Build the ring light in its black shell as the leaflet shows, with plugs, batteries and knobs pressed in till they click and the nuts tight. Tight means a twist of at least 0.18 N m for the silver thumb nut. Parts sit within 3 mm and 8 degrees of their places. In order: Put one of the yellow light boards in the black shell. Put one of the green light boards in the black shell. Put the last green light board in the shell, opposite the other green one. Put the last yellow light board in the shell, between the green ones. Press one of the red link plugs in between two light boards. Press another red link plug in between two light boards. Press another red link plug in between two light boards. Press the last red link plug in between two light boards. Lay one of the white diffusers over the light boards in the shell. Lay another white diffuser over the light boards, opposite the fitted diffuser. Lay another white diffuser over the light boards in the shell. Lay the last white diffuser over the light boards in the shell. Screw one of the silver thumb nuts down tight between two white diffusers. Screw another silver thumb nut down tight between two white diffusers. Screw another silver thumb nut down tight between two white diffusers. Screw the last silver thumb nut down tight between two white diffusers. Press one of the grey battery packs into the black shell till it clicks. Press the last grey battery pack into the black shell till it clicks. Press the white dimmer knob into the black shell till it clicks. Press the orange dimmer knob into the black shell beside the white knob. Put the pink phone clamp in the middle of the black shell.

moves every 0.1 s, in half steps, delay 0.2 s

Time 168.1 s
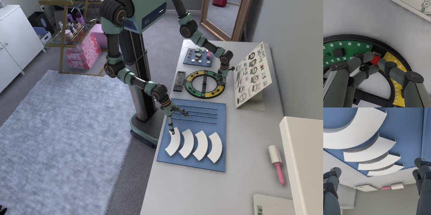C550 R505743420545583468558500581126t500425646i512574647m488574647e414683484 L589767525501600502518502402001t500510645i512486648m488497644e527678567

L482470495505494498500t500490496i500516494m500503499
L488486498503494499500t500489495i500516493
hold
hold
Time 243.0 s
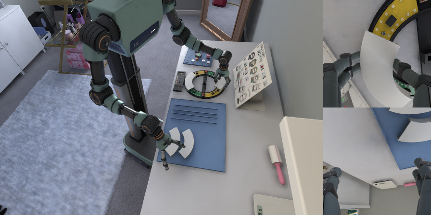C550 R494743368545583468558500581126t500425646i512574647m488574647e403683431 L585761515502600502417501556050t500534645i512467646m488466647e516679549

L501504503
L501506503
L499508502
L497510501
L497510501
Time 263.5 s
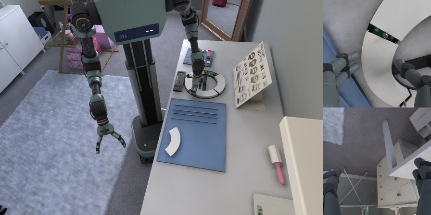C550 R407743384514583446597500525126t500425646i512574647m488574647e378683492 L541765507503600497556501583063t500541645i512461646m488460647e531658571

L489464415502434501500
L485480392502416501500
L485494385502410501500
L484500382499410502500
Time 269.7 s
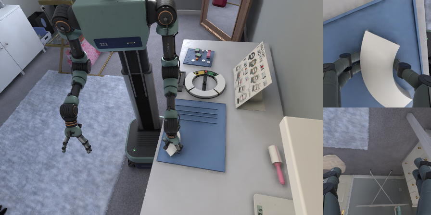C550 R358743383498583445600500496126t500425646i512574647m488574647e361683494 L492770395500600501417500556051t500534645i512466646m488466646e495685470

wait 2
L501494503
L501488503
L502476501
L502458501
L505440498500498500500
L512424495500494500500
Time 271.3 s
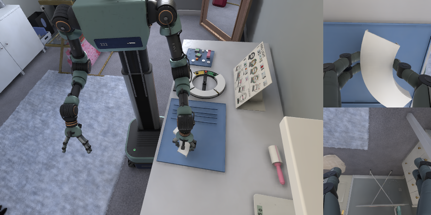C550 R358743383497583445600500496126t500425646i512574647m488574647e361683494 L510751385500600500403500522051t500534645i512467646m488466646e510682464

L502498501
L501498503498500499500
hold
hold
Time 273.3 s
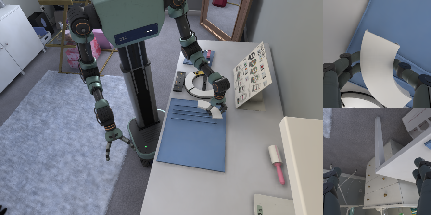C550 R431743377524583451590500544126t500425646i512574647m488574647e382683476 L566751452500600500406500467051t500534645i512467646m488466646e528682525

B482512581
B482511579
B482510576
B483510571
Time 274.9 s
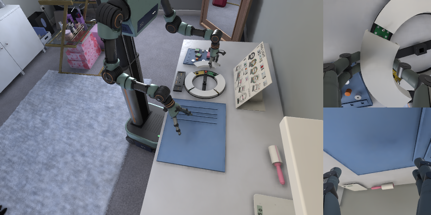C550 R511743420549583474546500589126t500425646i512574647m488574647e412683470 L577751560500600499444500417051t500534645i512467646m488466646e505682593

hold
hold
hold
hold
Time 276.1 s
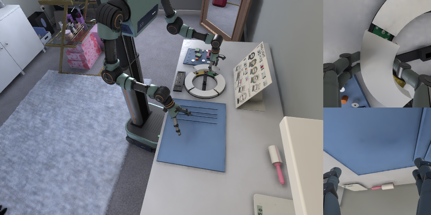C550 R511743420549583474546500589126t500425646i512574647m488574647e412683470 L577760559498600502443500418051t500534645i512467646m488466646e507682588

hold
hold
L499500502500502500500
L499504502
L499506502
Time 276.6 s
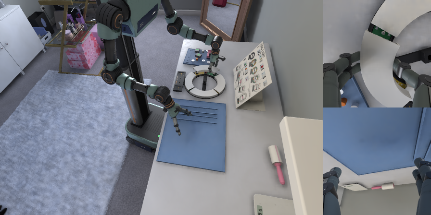C550 R511743420549583474546500589126t500425646i512574647m488574647e412683470 L577761558498600502443501418051t500534645i512467646m488466646e507682587

L497508501
L497510501
L497510501
L498508499
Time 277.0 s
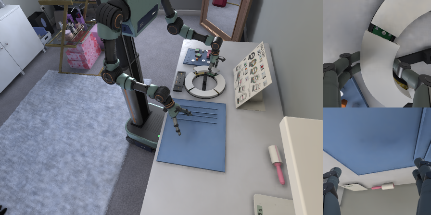C550 R511743420549583474546500589126t500425646i512574647m488574647e412683470 L577763559498600502443501418051t500534645i512467646m488466646e508681587

L498508499
L499510502
L499510502
L497510501
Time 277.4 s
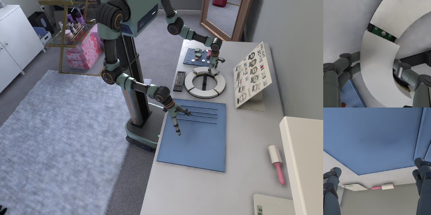C550 R511743420549583474546500589126t500425646i512574647m488574647e412683470 L577766559498600502443501418051t500534645i512467646m488466646e508681586

L497508501
L499508502
L500510500
L498510499
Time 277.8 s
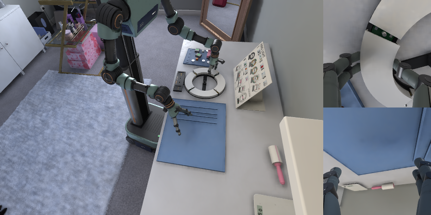C550 R511743420549583474546500589126t500425646i512574647m488574647e412683470 L577768559498600502443501418051t500534645i512467646m488466646e509681585

L497508501
L499504502
hold
hold
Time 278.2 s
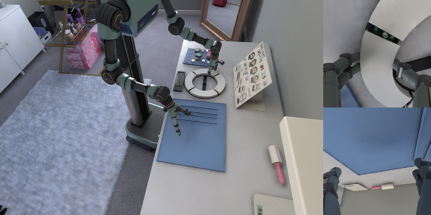C550 R511743420549583474546500589126t500425646i512574647m488574647e412683470 L577771559498600502443501418050t500534645i512466646m488466646e510681585

Lt500488497i500510498m500510498
Lt500498500i500502500m500502500
Lt500501500i500499500m500499500
Lt500502500i500497500m500497500
Lt500503500i500496500m500496500
Lt500503500i500496500m500496500
Lt500503500
hold
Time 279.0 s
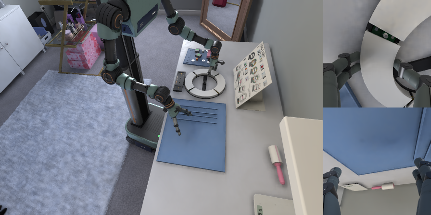C550 R511743420549583474546500589126t500425646i512574647m488574647e412683470 L577771559498600502443501418058t500538645i512463646m488463646e510681585

L498496499
L498488499
L497472501
L499450502
L499436506498510499500
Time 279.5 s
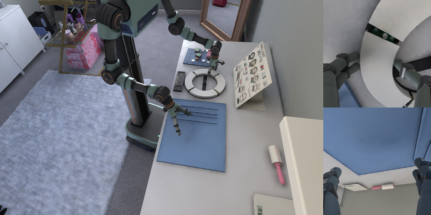C550 R511743420549583474546500589126t500425646i512574647m488574647e412683470 L577770558498600502443501418062t500540645i512461646m488461646e510681585

L497430514498536499500
L497440523500566500500
L497466530500590500500
L495492534500602500500
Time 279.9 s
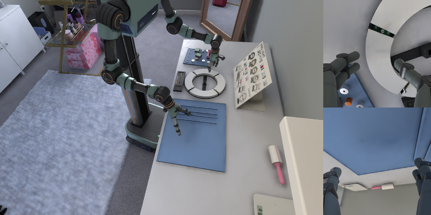C550 R511743420549583474546500589126t500425646i512574647m488574647e412683470 L577756560499600502428501430062t500540645i512461646m488461646e505682592

L496500537500608500500
L496498537500608500500
L496498537500608500500
L496500537500610500500
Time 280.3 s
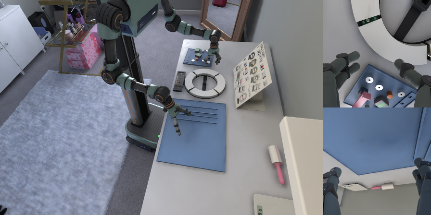C550 R511743420549583474546500589126t500425646i512574647m488574647e412683470 L576754568501600502400501499062t500540645i512461646m488461646e504681599

L496498537499610502500
L496498537499608502500
L498498538500610500500
L496498537500610500500
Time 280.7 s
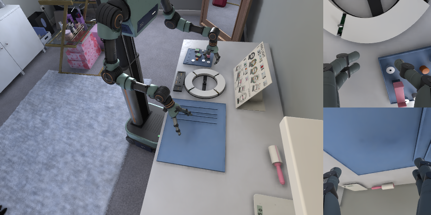C550 R511743420549583474546500589126t500425646i512574647m488574647e412683470 L576754575501600501424501565062t500540645i512461646m488461646e503680605

L494498536500608500500
L496498537500608500500
L496500537502608501500
L497500535502604501500
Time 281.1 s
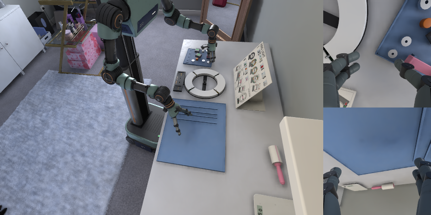C550 R511743420549583474546500589126t500425646i512574647m488574647e412683470 L575753583501600499505501600062t500540645i512461646m488461646e503676615

L498498529500588500500
L497498523500572500500
L496498516500552500500
L497498510500532500500
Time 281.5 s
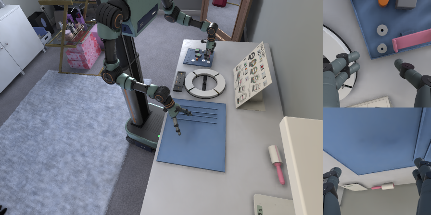C550 R511743420549583474546500589126t500425646i512574647m488574647e412683470 L575754590500600499569500572062t500540645i512461646m488461646e504674619

L498498504500514500500
L499498502
hold
hold
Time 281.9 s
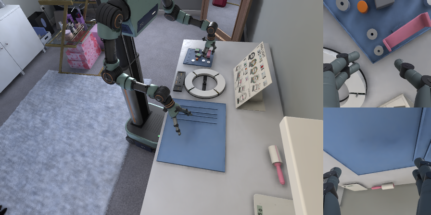C550 R511743420549583474546500589126t500425646i512574647m488574647e412683470 L575754592500600499582501557062t500540645i512461646m488461646e504673620

hold
hold
L498496499
hold
L498498499
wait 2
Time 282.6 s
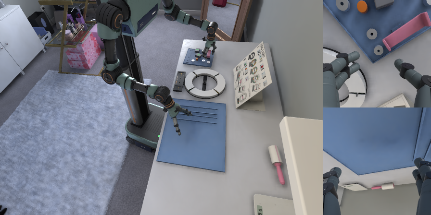C550 R511743420549583474546500589126t500425646i512574647m488574647e412683470 L575754592500600499582501557062t500540645i512461646m488461646e504673620

L500510500t500497500i500502500m500502500
L504526502501500498500t500489500i500511500m500511500
L505542503t500488500i500512500m500512500
L504554502t500488500i500512500m500512500
L502554501t500498500i500502500m500502500
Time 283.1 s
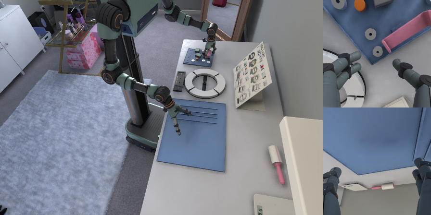C550 R511743420549583474546500589126t500425646i512574647m488574647e412683470 L576759592500600500582500557046t500532645i512469647m488468647e504675617

L498544499t500492498i500506499m500507499
L498530499t500499500i500501500m500501500
L497518501t500492498i500507499m500507499
L499508502t500500501i500502500m500502500
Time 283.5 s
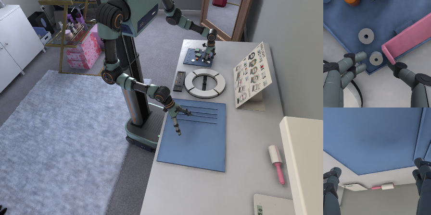C550 R511743420549583474546500589126t500425646i512574647m488574647e412683470 L576769592500600500582500557032t500524644i512475646m488475646e506677611

Lt500495499i500504499m500504499
L497498501t500503502i500499501m500499501
Lt500502501
Lt500498501i500502501m500502501
Lt500495500i500505500m500505500
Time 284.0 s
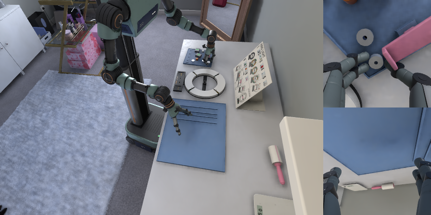C550 R511743420549583474546500589126t500425646i512574647m488574647e412683470 L576770592500600500582500557028t500523645i512478646m488477646e507677610

Lm500506500
Lt500495500i500505500m500506500
Lt500495500i500505500m500505500
Lt500501500i500501500m500506500
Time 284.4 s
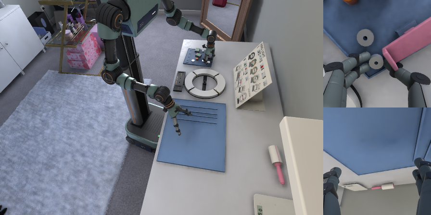C550 R511743420549583474546500589126t500425646i512574647m488574647e412683470 L576770592500600500582500557021t500519645i512481647m488481647e507677610

Lt500497499i500503499m500502499
Lt500492497i500506498m500505498
Lt500487495i500508497m500506497
Lt500490497i500507498m500505498
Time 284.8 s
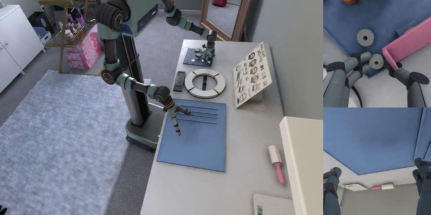C550 R511743420549583474546500589126t500425646i512574647m488574647e412683470 L576770592500600500582500557019t500519646i512482647m488484647e507677610

Lt500491497i500508498m500506498
Li500508497m500507498
hold
Li500509497
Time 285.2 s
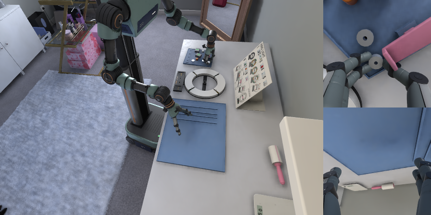C550 R511743420549583474546500589126t500425646i512574647m488574647e412683470 L576770593500600500582500557016t500517645i512482647m488484647e507677610

L498496499t500490496
L498490499
L497480501m500507497
L499458502
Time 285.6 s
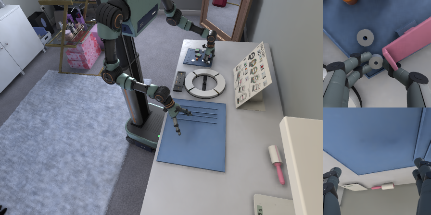C550 R511743420549583474546500589126t500425646i512574647m488574647e412683470 L576770592500600500582500557016t500517645i512482647m488485647e506677610

L500440500500496500500i500509497m500508497
L498430495500480500500t500489496
L499432486499460502500t500488495i500510496
L500456475499432502500m500509497
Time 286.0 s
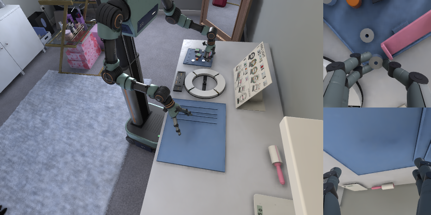C550 R511743420549583474546500589126t500425646i512574647m488574647e412683470 L576762592501600500582500558016t500517645i512482647m488485646e505676615

L504482468500408500500
L503496465500398500500
L503498465500396500500
L501498464500396500500
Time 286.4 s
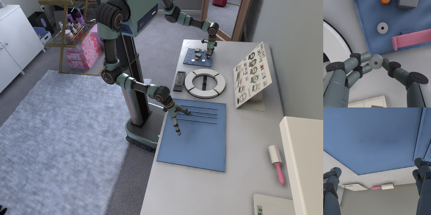C550 R511743420549583474546500589126t500425646i512574647m488574647e412683470 L577753587501600500537500593016t500516645i512483646m488485646e505676614

L501498464500396500500
L500498466500396500500
L502498467500396500500
L503498465500396500500
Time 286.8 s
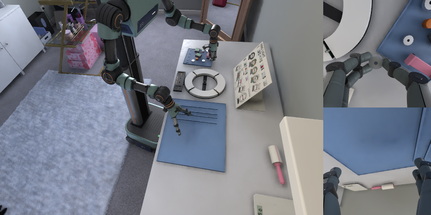C550 R511743420549583474546500589126t500425646i512574647m488574647e412683470 L578753580500600500469500595016t500516645i512483646m488485646e505678609

L503498465500394500500
L501498464498394499500
L501498464501394498500
L503498465500394500500
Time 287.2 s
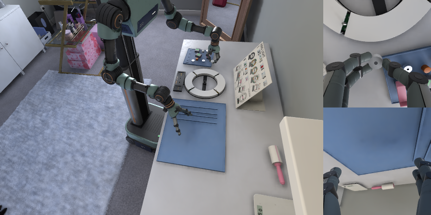C550 R511743420549583474546500589126t500425646i512574647m488574647e412683470 L578753572500600500412499547016t500516645i512483646m488485646e506679602

L503498465500394500500
L502498467500396500500
L501498464500396500500
L502498467500396500500
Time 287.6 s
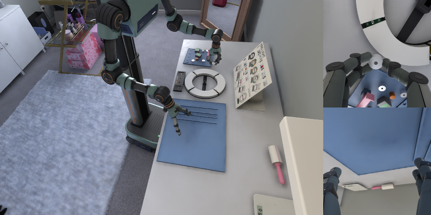C550 R511743420549583474546500589126t500425646i512574647m488574647e412683470 L579753565500600500405500470016t500516645i512483646m488485646e507681595

L501498464501394498500
L500498466501394498500
L503498465498394499500
L503498465498396499500
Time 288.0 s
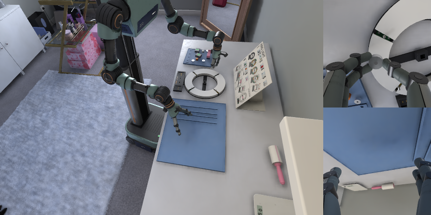C550 R511743420549583474546500589126t500425646i512574647m488574647e412683470 L580753556500600500462500407015t500516645i512483646m488485646e508681587

L503498465500398500500
L503498470500410500500
L502498476500424500500
L500498484500446500500
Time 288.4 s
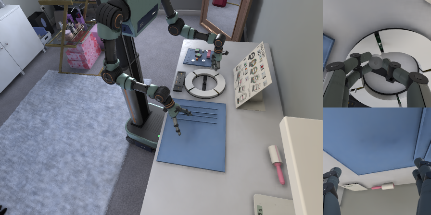C550 R511743420549583474546500589126t500425646i512574647m488574647e412683470 L581753549500600500528500404015t500516645i512483646m488485646e509681582

L499496490500464500500
L497498496500482500500
L498498499
hold
